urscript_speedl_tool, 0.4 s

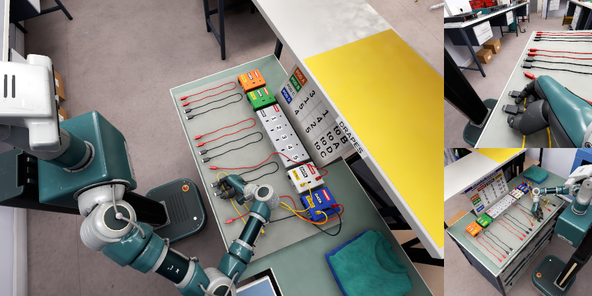R -49 877 164, -62 75 -23, -35 0 94, 14, tips 16 26 124, 16 67 125, 6 44 75, -10 40 66, -22 39 59. Base. Camera 1723, -5 92 38, 100 5 0

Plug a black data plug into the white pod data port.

speedl(in_tool([0.000, 0.000, 0.000, 0.00, 0.00, 0.00]), a=5)
rq_move(255)
set_thumb([0.000, 0.017, 0.000])
set_index([0.002, -0.015, 0.001])
set_middle([0.000, 0.000, 0.000])
set_ring([0.000, 0.000, 0.000])
set_little([0.000, 0.000, 0.000])
set_base([0.000, 0.000, 0.000])
